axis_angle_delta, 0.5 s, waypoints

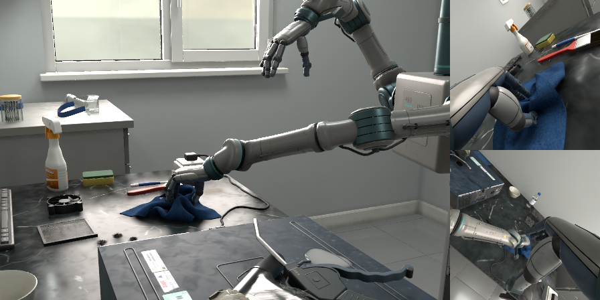R 493 0 376, 0 0 -100, 94 35 0, 93, tips 15 -10 122, 21 103 119, 4 105 123, -13 105 119, -28 101 98. L 778 -41 27, 31 -15 -94, -86 39 -34, 29, tips 15 -21 123, 21 -65 123, 4 -64 123, -12 -66 120, -28 -69 108. Camera 855 1217 469, -15 -96 -23, -99 16 0

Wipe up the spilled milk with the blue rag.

left position: 0.0 0.0 -0.2; gripper: 0.0; thumb: 0.5 -4.4 -2.0; index: -0.1 2.7 -0.9; middle: 0.0 1.6 -0.5; ring: 0.0 1.1 -0.1; little: 0.0 1.4 -0.1
